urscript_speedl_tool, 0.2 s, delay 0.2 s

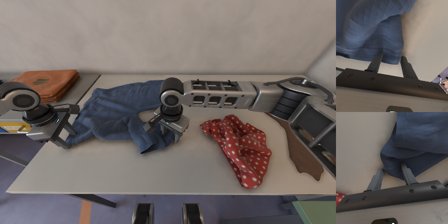R 10 391 249, 0 100 1, -82 0 58, 50. L -377 390 234, 0 100 1, 14 1 -99, 50. Base. Head 0 46. Camera 1205, 0 72 70, 100 0 0

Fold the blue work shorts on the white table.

speedl(in_tool([0.000, 0.000, 0.000, 0.00, 0.00, 0.00]), a=5) # right
rq_move(159) # right
speedl(in_tool([0.000, 0.000, 0.000, 0.01, -0.02, 0.00]), a=5) # left
rq_move(160) # left
set_base([0.000, 0.000, 0.00])
set_head([0.00, 0.00])
